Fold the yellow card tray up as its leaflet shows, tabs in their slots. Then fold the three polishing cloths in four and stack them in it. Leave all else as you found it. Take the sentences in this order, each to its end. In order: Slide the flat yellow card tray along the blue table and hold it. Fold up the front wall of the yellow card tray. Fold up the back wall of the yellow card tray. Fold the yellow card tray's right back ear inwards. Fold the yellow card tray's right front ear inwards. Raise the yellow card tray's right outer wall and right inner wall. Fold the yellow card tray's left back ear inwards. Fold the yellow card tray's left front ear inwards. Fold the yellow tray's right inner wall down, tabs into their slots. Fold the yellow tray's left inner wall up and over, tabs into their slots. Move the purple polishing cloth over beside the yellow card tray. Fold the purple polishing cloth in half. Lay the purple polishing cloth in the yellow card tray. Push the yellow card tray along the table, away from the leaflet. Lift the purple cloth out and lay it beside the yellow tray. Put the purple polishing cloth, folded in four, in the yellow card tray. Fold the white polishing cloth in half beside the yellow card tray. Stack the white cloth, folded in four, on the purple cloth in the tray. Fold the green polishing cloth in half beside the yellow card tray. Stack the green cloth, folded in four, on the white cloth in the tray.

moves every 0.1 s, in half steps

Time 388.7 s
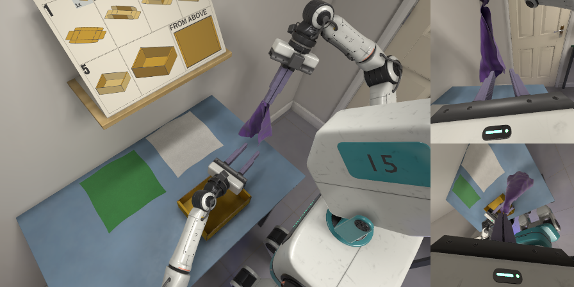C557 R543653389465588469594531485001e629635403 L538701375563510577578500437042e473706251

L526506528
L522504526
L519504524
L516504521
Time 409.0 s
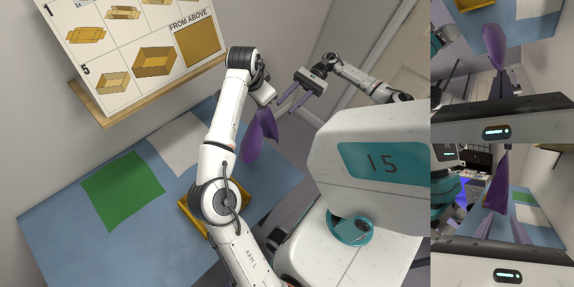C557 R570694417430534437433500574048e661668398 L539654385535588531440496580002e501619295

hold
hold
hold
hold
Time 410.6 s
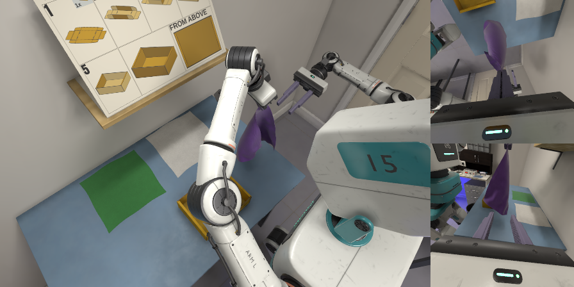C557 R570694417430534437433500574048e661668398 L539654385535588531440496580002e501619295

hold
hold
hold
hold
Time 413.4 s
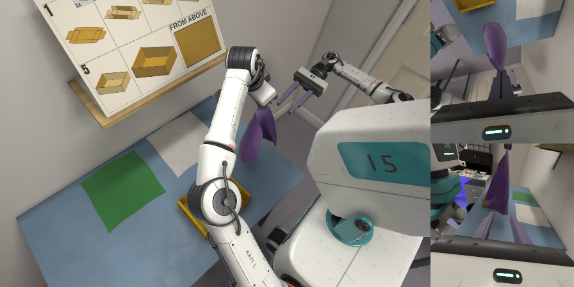C557 R570694417430534437433500574048e661668398 L539654385535588531440496580002e501619295

R493500496500504500500 L493500499500496500500
R484500490500506500500 L486500497500494500500
R477500489500510500500 L479498496500490500500
R474500489499514501500 L473498496500488500500
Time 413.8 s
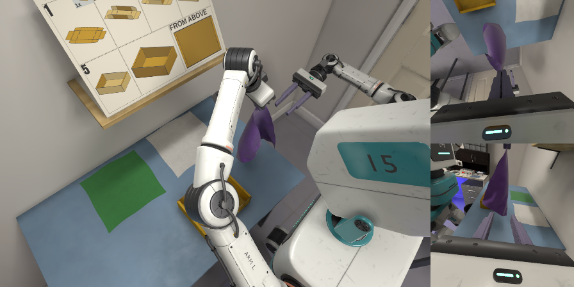C557 R567694415427534440436500577048e663667397 L536654385534588533436496577002e499619293

R474500486500516503500 L469498495500486500500
R473500485500516503500 L466498495500486500500
R469498484499516501500 L466498495500486500500
R467498485499516501500 L465498496500484500500
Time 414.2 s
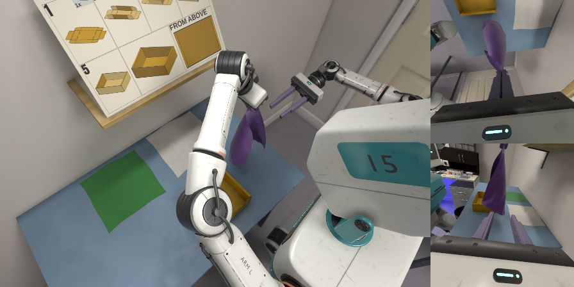C557 R560694412420533449446499584048e668666394 L529654384530588536428496570002e496618289

R469500486500518503500 L466498495500484500500
R470500485500518503500 L466498495500484500500
R469498484499516501500 L466498495500486500500
R469498484499516501500 L466498495500486500500
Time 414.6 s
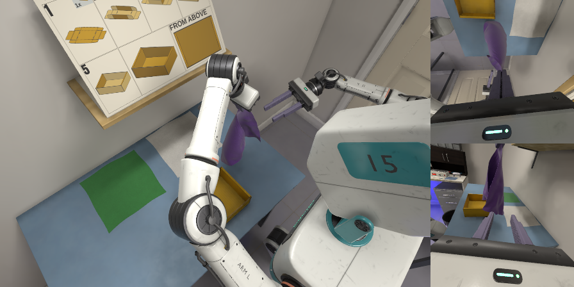C557 R553693409414531460457499591048e671665391 L522653383526588539421496561002e493617285

R469500484500516503500 L466498495500484500500
R469502484500514503500 L466498495499484501500
R466502484499512501500 L466498495499486501500
R466502484499512501500 L465498496500486500500
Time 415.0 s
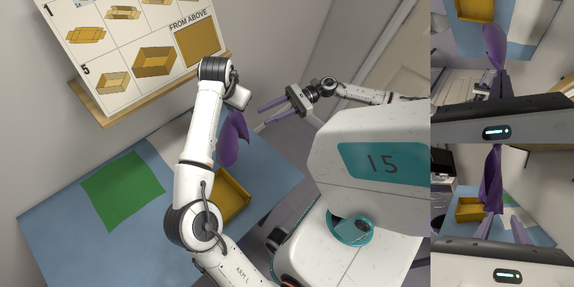C557 R546694405410530469468499595048e672664390 L514653382521589542414496552002e491616282

R467500482500512503500 L465498494500484500500
R467500482500510503500 L467498494500484500500
R466502484500510500500 L466496495500484500500
R466502484500512500500 L465498496500486500500
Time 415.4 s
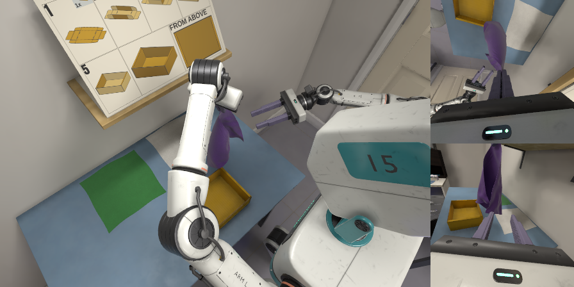C557 R538694401407529477476499597048e671665391 L507653380516588544409496541002e490615279

R466500484499512501500 L465498496500486500500
R467500482499510501500 L466498495500484500500
R467502482499510501500 L465498494500484500500
R466502484500512500500 L466498495501486501500
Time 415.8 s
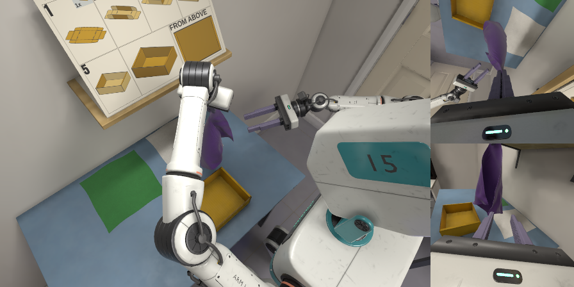C557 R531694398405528485484499599048e668666393 L499652379511588545405496530002e488615277

R469500484501512501500 L469498495500486500500
R471502486500510503500 L472498495500486500500
R476502488499508501500e480494514 L474498495500488500500e500496494
R480500492500506500500 L479498496500492500500e499496496
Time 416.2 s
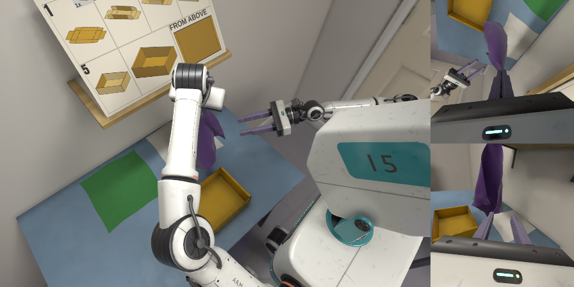C557 R524695394404527492492499600048e664667397 L492652378506588547402496521002e488614275

R483498492500506500500 L482500496500492500500
R484504490499506499500 L483500497500492500500
R479502488499506501500 L480500498500492500500e504494496
R473502485499510501500 L472498495500488500500e513484493
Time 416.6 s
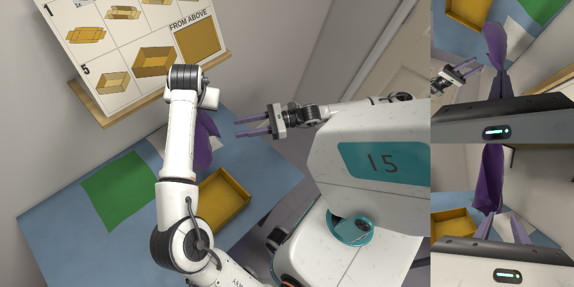C557 R520695392404526496495499600048e660668399 L488652377504588547401496515002e488614274

R470500485499512501500 L466496495500484500500e517478491
R469498489500512503500 L465496494500484500500e518478493
R470498488500512503500 L467498494500486503500e517482494
R473500488499510501500 L472500495499486501500e515486495
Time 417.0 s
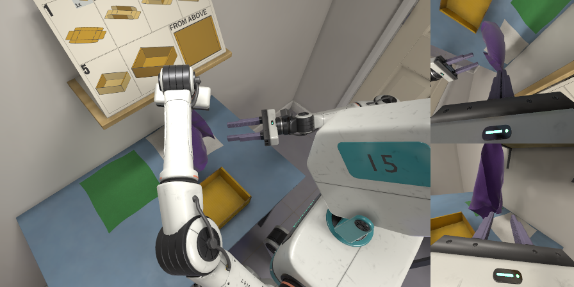C557 R513695389403525504504500600048e652676402 L481651376498588547400496504002e491609272

R476500488499508501500e466538506 L476498496500488500500e513488498
R480500489501506501500e469540503 L480498498500492500500e510490498
R486502492500504500500 L487500499500496500500e507494498
R494500497500502500500 Le504498499
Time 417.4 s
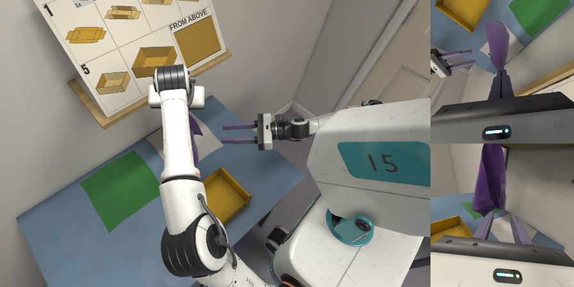C557 R509695386403525509509500600048e646683403 L476651375495588546400496498002e493607272

hold
hold
hold
L499500499
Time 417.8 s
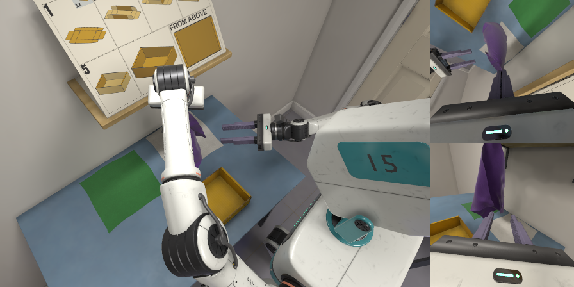C557 R509695386403524509509500600048e646683403 L476651375495588547400496498002e494607272

hold
hold
hold
hold
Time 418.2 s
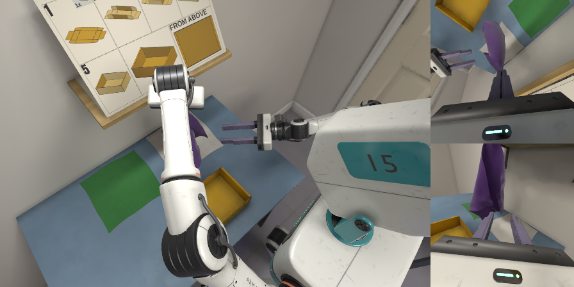C557 R509695386403524509509500600048e646683403 L476651375495588546400496498002e494607272

hold
hold
hold
hold
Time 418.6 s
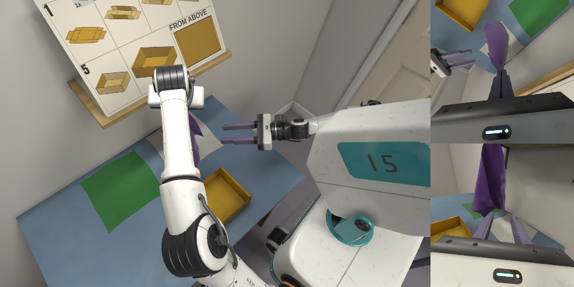C557 R509695386403524509509500600048e646683403 L476651375495588546400496498002e493607272

hold
hold
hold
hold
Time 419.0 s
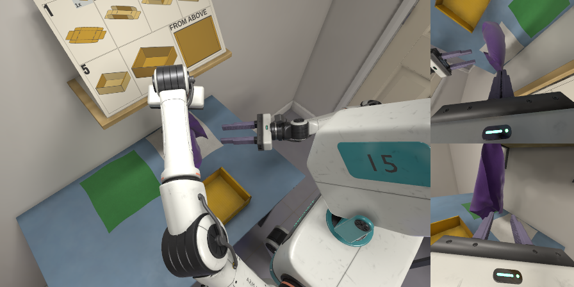C557 R509695386403524509509500600048e646683403 L476651375495588546400496498002e493607272

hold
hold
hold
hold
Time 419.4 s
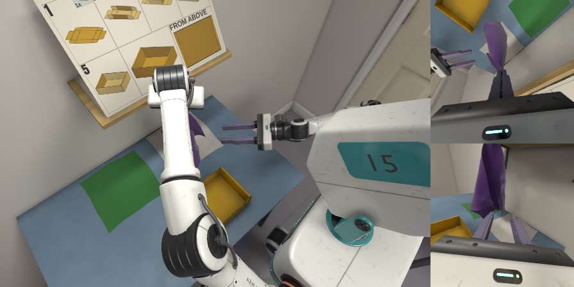C557 R509695386403524509509500600048e646683403 L476651375495588546400496498002e493607272

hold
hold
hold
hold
